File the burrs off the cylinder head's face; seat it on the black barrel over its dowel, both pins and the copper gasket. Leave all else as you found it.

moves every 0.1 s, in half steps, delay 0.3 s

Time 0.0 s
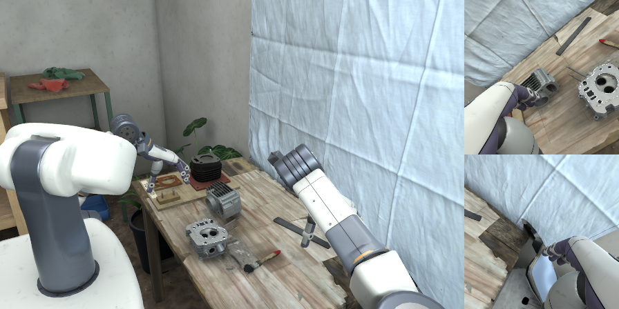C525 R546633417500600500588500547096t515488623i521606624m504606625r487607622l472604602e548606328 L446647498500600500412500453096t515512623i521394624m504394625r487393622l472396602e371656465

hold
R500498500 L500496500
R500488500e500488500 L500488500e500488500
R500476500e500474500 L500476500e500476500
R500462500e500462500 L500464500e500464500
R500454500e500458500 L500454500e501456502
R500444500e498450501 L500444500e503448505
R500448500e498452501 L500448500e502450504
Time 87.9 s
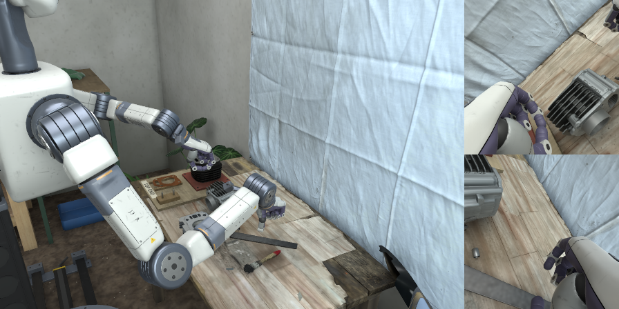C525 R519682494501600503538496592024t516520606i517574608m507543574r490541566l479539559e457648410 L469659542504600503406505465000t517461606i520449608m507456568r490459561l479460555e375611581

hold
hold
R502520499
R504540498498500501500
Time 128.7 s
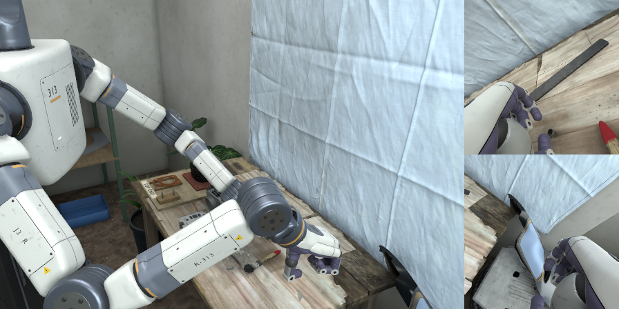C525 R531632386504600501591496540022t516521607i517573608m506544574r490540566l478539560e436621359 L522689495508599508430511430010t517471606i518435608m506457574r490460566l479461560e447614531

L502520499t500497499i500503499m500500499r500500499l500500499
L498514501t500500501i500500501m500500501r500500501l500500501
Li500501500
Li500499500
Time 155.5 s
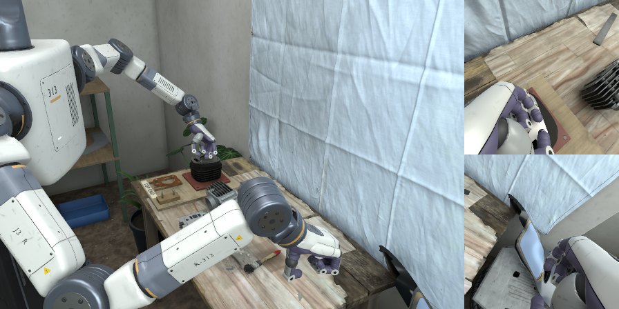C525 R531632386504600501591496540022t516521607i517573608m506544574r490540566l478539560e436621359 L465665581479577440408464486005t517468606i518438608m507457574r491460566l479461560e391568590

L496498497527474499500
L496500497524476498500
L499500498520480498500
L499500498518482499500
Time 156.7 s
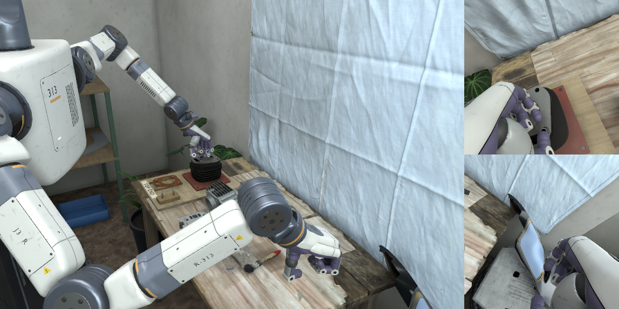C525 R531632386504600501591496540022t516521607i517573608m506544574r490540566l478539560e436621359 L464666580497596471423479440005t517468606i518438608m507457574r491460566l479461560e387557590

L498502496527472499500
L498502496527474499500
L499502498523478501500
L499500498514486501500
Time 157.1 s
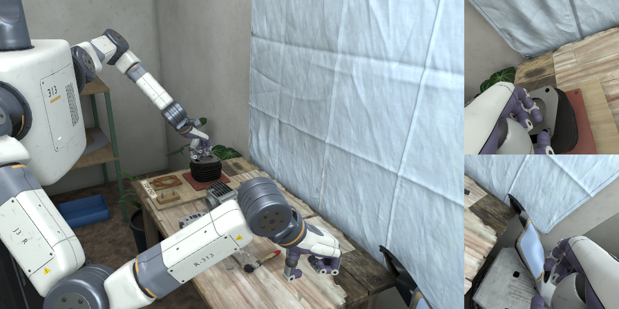C525 R531632386504600501591496540022t516521607i517573608m506544574r490540566l478539560e436621359 L464666581502599489435494424005t517468606i518438608m507457574r491460566l479461560e389561590

hold
L500500500500500500500
hold
hold
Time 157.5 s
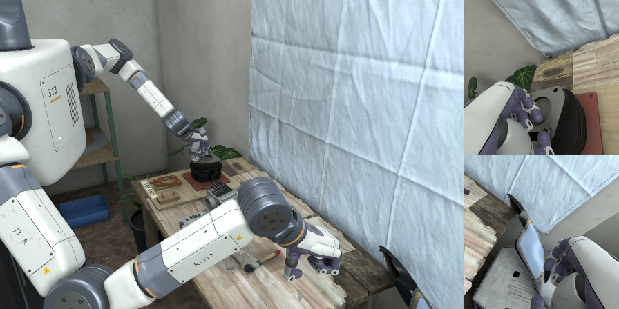C525 R531632386504600501591496540022t516521607i517573608m506544574r490540566l478539560e436621359 L464666581503600505447506415005t517468606i518438608m507457574r491460566l479461560e391569590

hold
hold
L498502501t500495500i501505500
L498504501
Lt500496500i501505500
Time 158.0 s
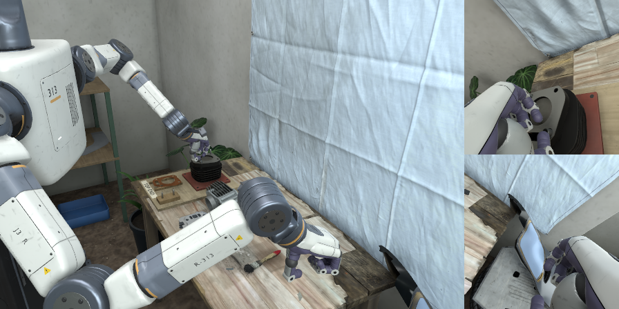C525 R531632386504600501591496540022t516521607i517573608m506544574r490540566l478539560e436621359 L464666581503600505447506415005t517468606i518438608m507457574r491460566l479461560e391569590

Li500505500
Li500505500
Lt500501500i500505500
L500504500t500501499i500502499l500500499
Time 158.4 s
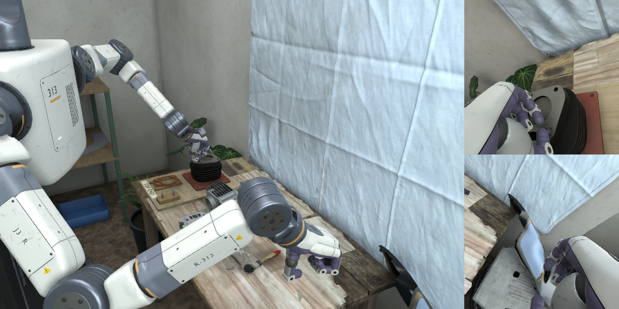C525 R531632386504600501591496540022t516521607i517573608m506544574r490540566l478539560e436621359 L464666581503600505447506415000t517463606i519443608m507457574r491460566l479461560e391569590

L500508500t501497498i501504497m500500498r499500498l500500498
L500510500t501493497i501506496m500500497r500500497l500500497
L501510502m500500497
L500510500m500500497r500500497l501500497
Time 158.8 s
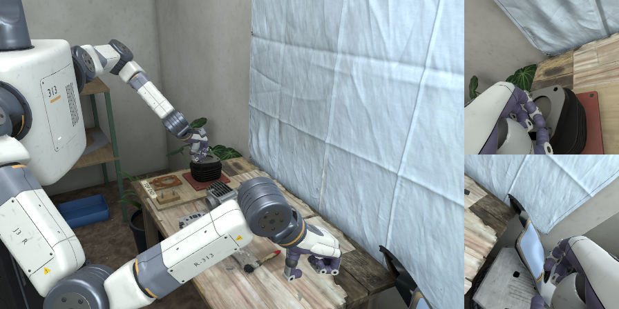C525 R531632386504600501591496540022t516521607i517573608m506544574r490540566l478539560e436621359 L464667581503600505447506415000t517464606i519448608m507457574r491460566l479461559e391569590

L500510500t500499500i500501500m500500497r500500497
L499512498m500500497l500500498
L498514501t500496499i500504499m500500497r500499498l500500498
L498516501t501495498i501504498m500500497r500499498l500500498
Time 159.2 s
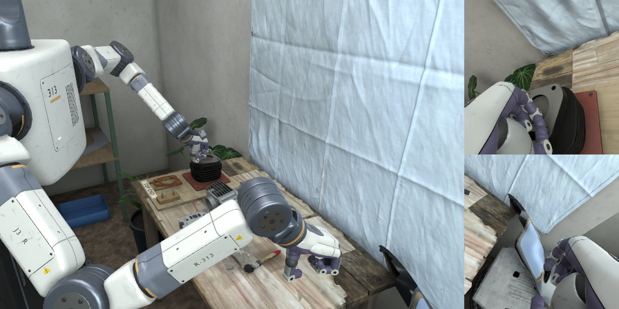C525 R531632386504600501591496540022t516521607i517573608m506544574r490540566l478539560e436621359 L464668581503600505447506415000t518461605i520450606m507457570r490460562l479461556e392571590

L497518499m500500497r500499498l500499498
L497522499m500500497r499499498l500499498
L497524499m500499498r499499498
L498526501t500496499
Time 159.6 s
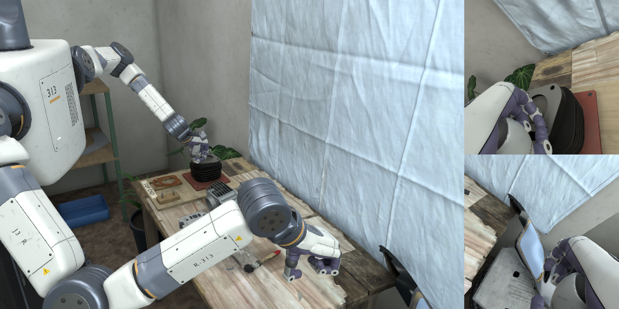C525 R531632386504600502591495540022t516521607i517573608m506544574r490540566l478539560e436621359 L464669581504600505447507415000t518461605i520450606m507457566r491459559l479461554e392571590

L498530501m500499499r500499498l500499499
Lm500499499
Li500504500r500499499l500499499
hold
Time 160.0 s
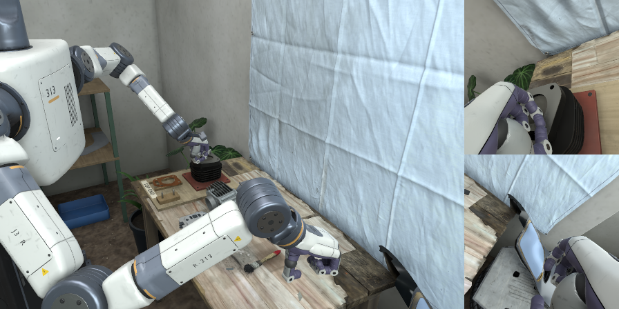C525 R531632385504600502591495540022t516521607i517573608m506544574r490540566l478539560e436621359 L464670581504600506447507415000t518461603i520450605m507456564r490458557l478460552e392572589

hold
L496522500t501497501i500503501m500500501
L496514500t501501502i499497502m499501505r500501502l501502502
L496506500t500506503i498490503m499502506r500502505l500501504
L496500500t500508504i498488503m500501506r500502509l500502505
L497492499t500509504i498489503l500501504
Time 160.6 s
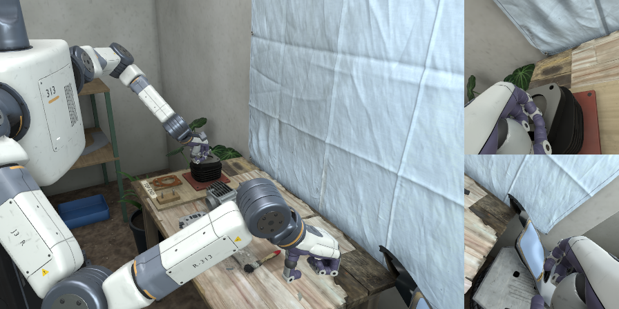C525 R531632385504600502591495540022t516521607i517573608m506544574r490540566l478539560e436621359 L464670581504600506447507415000t517461603i520450604m507455563r490458556l478458551e392572589

L497484499t500508503m500500502l500500502
L496478500m500500502r500500502l501500502
L494474501t500501500i500501500m500500504
L494482501t500498499i500501500m500500502l500500502
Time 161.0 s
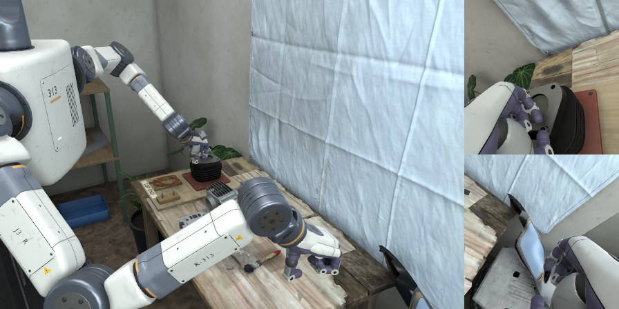C525 R531632386504600501591496540022t516521607i517573608m506544574r490540566l478539560e436621359 L464669581503600505447506415006t517468607i518438608m507457570r490460565l478461556e392571590

Lm500500502l500500502
hold
hold
hold
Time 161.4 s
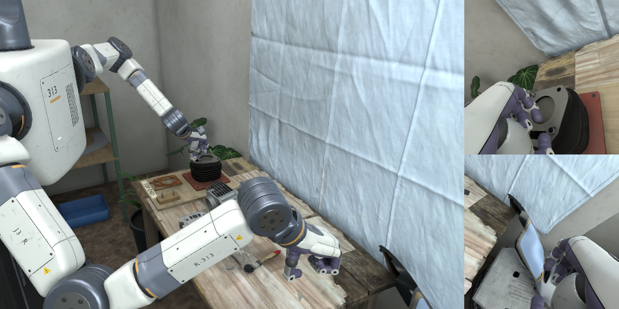C525 R531632386504600501591496540022t516521607i517573608m506544574r490540566l478539560e436621359 L463664581503600505447506415007t517470607i518437608m507457573r490460566l478460558e391567590

L507508501t500496500i501505500
L512514500
L511512499i501505500
Lt500498500i500505500
Lt500498500i500505500
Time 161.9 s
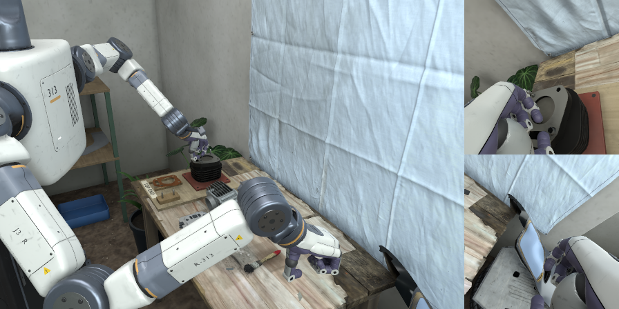C525 R531632386504600501591496540022t516521607i517573608m506544574r490540566l478539560e436621359 L463665582503600505447506415004t517467606i518440608m507457574r490460566l478461559e391567590

Lt500498500i500505500
L501504502t500501499i500502499
L501508502t501498499i501504498m500500499r500500498l501500499
L500510500t500497500i500502499m500500501r500499500l501500500
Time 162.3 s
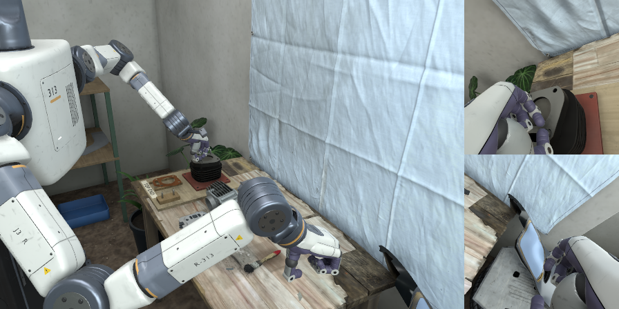C525 R531632386504600501591496540022t516521607i517573608m506544574r490540566l478539560e436621359 L464666581503600505447506415000t517464606i519446608m507457574r490460566l478461559e391570590

L500510500i500502500r500500501
L500510500t500496501r500500501
L500510500t500496500
L499510498t500500499
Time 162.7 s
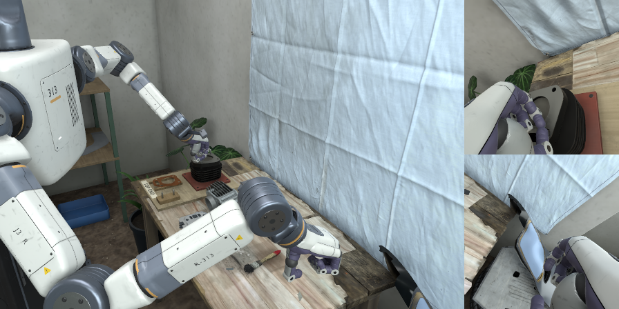C525 R531632386504600501591496540022t516521607i517573608m506544574r490540566l478539560e436621359 L464668581503600505447506415000t518462606i519449607m507457574r490460565l479461559e392570590

L500512500t501498498i501504498m500499498r500500498l500500499
L500516500t501495497i501506497m500500497r500500497l500500497
L500518500i501506497m500500497
L497522499m500500497r500500497
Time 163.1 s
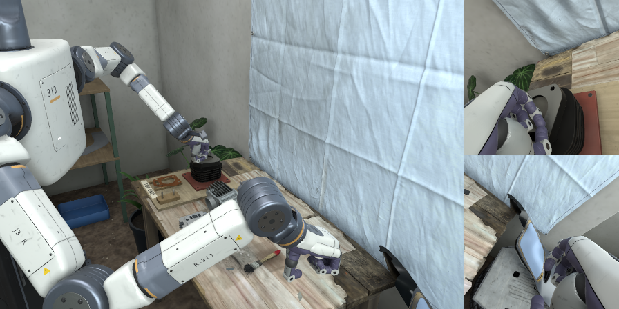C525 R531632386504600502591495540022t516521607i517573608m506544574r490540566l478539560e436621359 L465669581503600505447506415000t517460606i519448608m507457574r490460566l479461559e392571590

L498524501m500500497r500500497l501500498
L498528501m500500497l501499498
L498532501m500500497r500500497l500499498
Lm500500497l500500498
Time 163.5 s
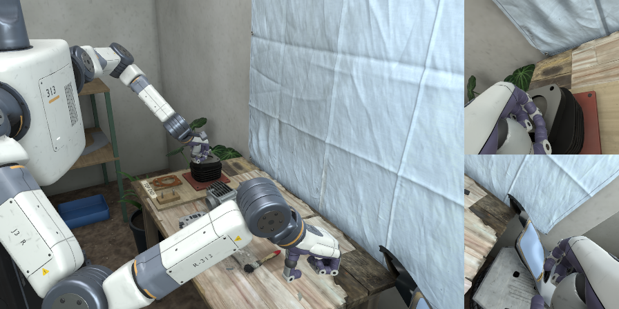C525 R531632385504600502591495540022t516521607i517573608m506544574r490540566l478539560e436621359 L465669581504600506447507415000t517460604i519449606m507457570r490460563l479460557e392572589

Lm500500497r500499497l500500498
Lm500500497l500500498
Lm500500497r500499498l500499498
Lm500499498
L498526501t501495500i500504500
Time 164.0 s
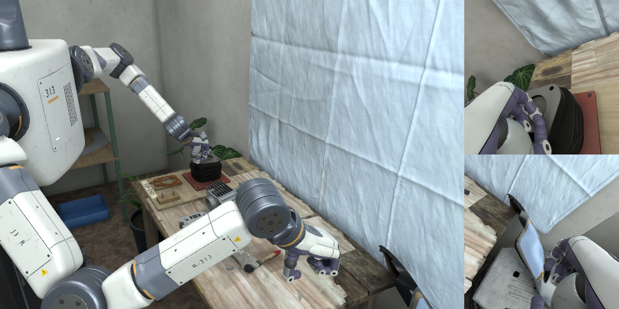C525 R530632385504600502591495540022t516521607i517573608m506544574r490540566l478539560e436621359 L465670581504600506447507415000t517460604i520449605m507456566r490460559l479460554e392573589

L498520501t501500501i500497501m500501503r500500503l501501502
L498512501t501506503i499491502m499501507r500501504l501502505
L498504501t500508503i498488503m499501506r500501508l500501504
L498494501t501510504i498489503l500501503
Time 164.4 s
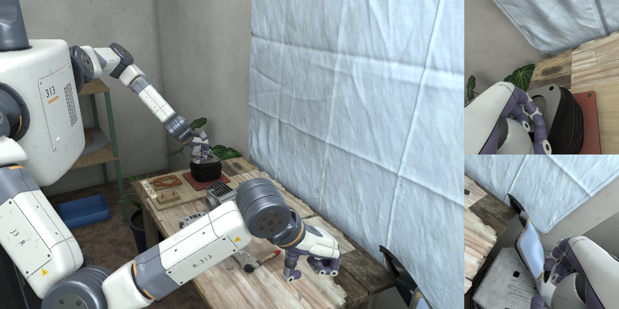C525 R530632385504600502591495540022t516521607i517573608m506544574r490540566l478539560e436621359 L465670581504600505447507415000t517461604i520449605m507456563r490459557l479459552e392572589

L499486498t501510504i499494501m500500502l500500502
L496480497t501508503i500499500m500500502
L493476499t500502501m500500502l500500502
L489480501t499498500m500500502
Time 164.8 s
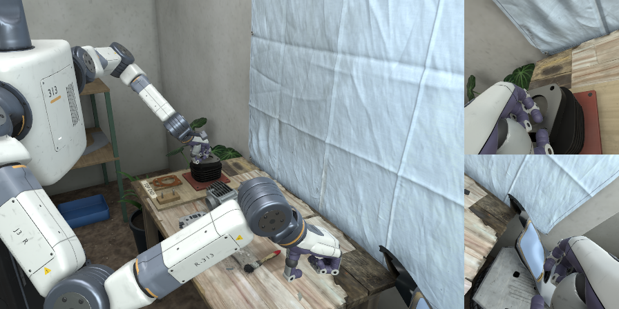C525 R531632386504600501591496540022t516521607i517573608m506544574r490540566l478539560e436621359 L464669582503600505447506415005t518467606i518437608m506457570r491460565l479461556e392571590

Lt499497499m500500502l500500502
L497498499
Lm500499502
hold
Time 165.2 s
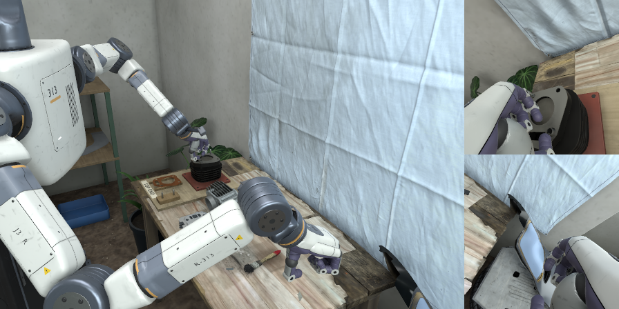C525 R531632386504600501591496540022t516521607i517573608m506544574r490540566l478539560e436621359 L463665581503600505447506415008t518470607i518437608m506457572r491460566l479461559e391568590

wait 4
Le495504498
hold
Le493508499
Le488512500
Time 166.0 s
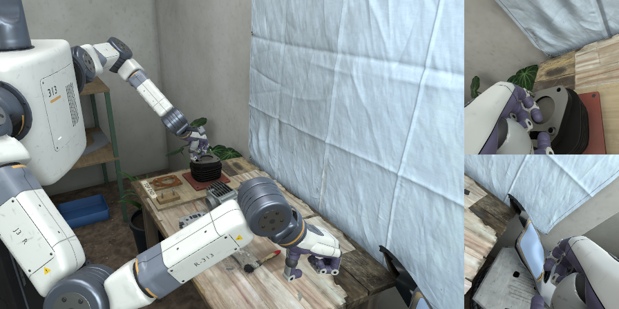C525 R531632386504600501591496540022t516521607i517573608m506544574r490540566l478539560e436621359 L463665581503600505447506415007t517469606i518437608m506456574r491460566l479461560e391567590

hold
Le486516499
hold
Le480522497
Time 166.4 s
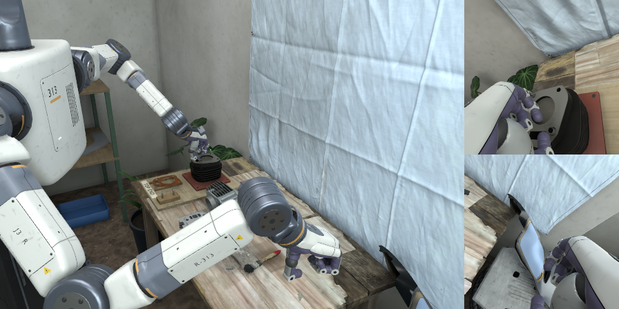C525 R531632386504600501591496540022t516521607i517573608m506544574r490540566l478539560e436621359 L463665581503600505447506415007t517469606i518437608m506456574r491460566l479461560e389569590

Le475530496
Le466544492
Le462550489
Le456560483
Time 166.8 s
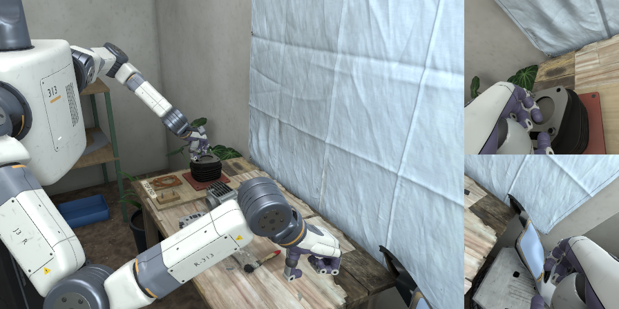C525 R531632386504600501591496540022t516521607i517573608m506544574r490540566l478539560e436621359 L463665581503600505447506415007t517469606i518437608m506456574r491460566l479461560e387572590

Le452570476
Le453578469
Le455580463
Le461580458
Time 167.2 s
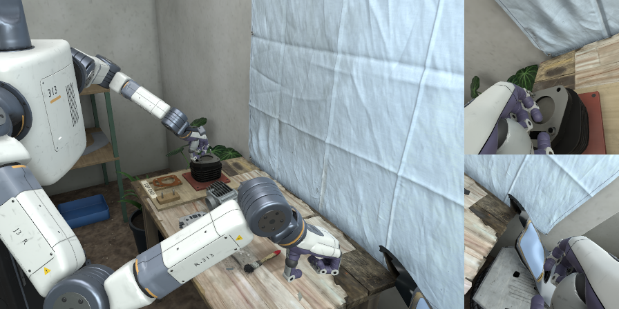C525 R531632386504600501591496540022t516521607i517573608m506544574r490540566l478539560e436621359 L463665581503600505447506415007t517469606i518437608m506456574r491460566l479461560e379581588

Le464580451
Le470580446
Le475578443
Le482576439
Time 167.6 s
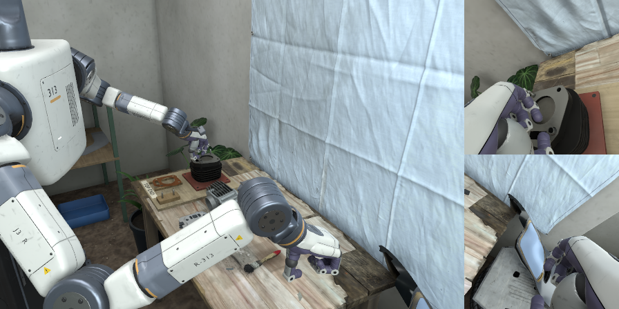C525 R531632386504600501591496540022t516521607i517573608m506544574r490540566l478539560e436621359 L463665581503600505447506415007t517469606i518437608m506456574r491460566l479461560e370597580

Le488574433
Le493572429
Le501568427
Le506564424
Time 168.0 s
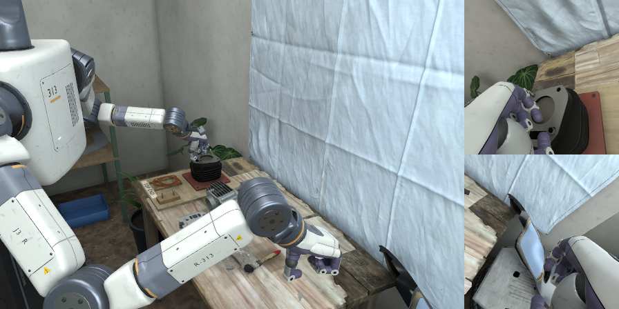C525 R531632386504600501591496540022t516521607i517573608m506544574r490540566l478539560e436621359 L463665581503600505447506415007t517469606i518437608m506456574r491460566l479461560e365613569

Le511562421
Le517558420
L500500500e524552418
L500498500t500504500i499496500e524542427
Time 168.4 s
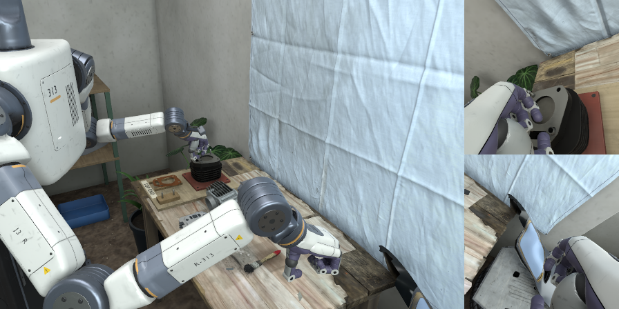C525 R531632386504600501591496540022t516521607i517573608m506544574r490540566l478539560e436621359 L463665581503600505447506415007t517469606i518437608m506456574r491460566l479461560e365626555

L500492500e518522458
L499486498500502500500
L493484492502510499500
L487488484502520499500
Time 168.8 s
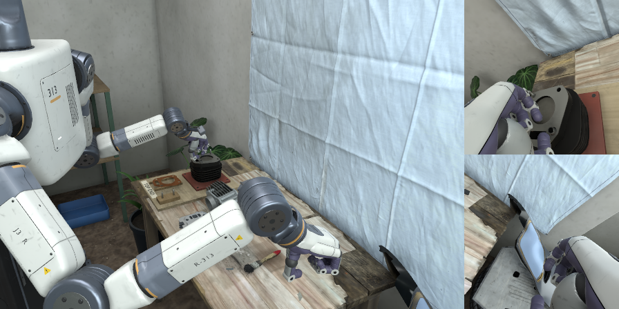C525 R531632386504600501591496540022t516521607i517573608m506544574r490540566l478539560e436621359 L463664581503600505447506415010t517470606i518435608m506456574r491460566l479461560e369637539

L480488477500530500500
L477486471499536498500
L477488471499540498500
L480490472499540498500
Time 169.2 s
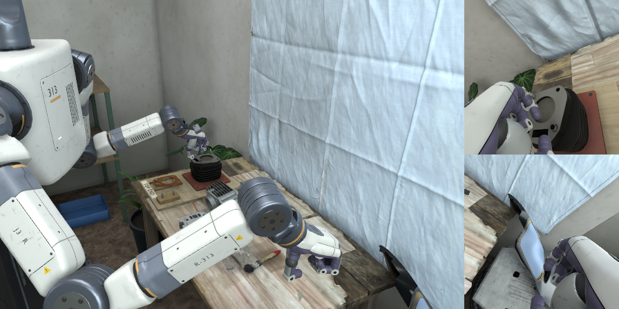C525 R531632386504600501591496540022t516521607i517573608m506544574r490540566l478539560e436621359 L461662579504600505440507421013t517473606i517433608m506456574r491460566l479461560e367637538

L482492476499540498500
L483496477499540498500
L485498481499540498500
L486500483499540498500
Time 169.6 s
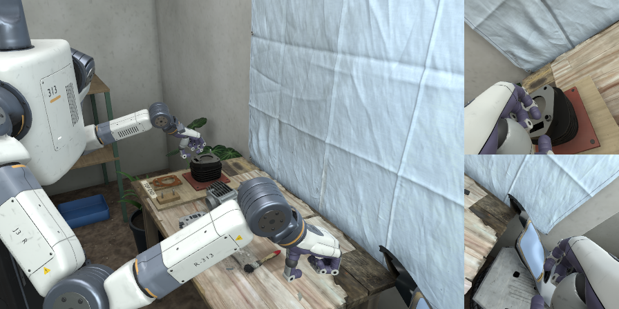C525 R531632386504600502591496540022t516521607i517573608m506544574r490540566l478539560e436621359 L457659574506600504420507440013t517473606i517433608m506456574r491460566l479461560e356631542

L487502484499540498500
L487502484501540497500
L486500483501540497500
L486500483500540500500
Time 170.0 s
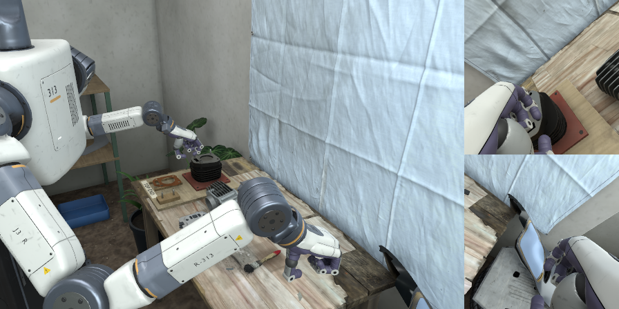C525 R531632386504600502591496540022t516521607i517573608m506544574r490540566l478539560e436621359 L454659569508600502407508464013t517473606i517433608m506456574r491460566l479461560e347623548

L486500483500540500500e487452539
L489500483499540498500e491458533
L488500482499540498500e494458531
L486500483499540498500e499462528
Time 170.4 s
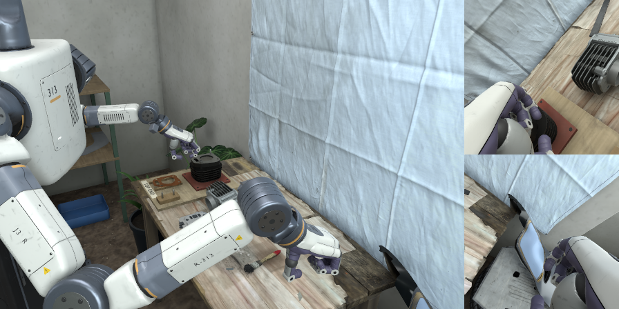C525 R531632386504600501591496540022t516521607i517573608m506544574r490540566l478539560e436621359 L451659566509600500401509492013t517473606i517433608m506456574r491460566l479461560e342612556

L486500483500540500500e501484513
L486502483500540500500e504496507
L487508480499540498500
L484520479499540498500
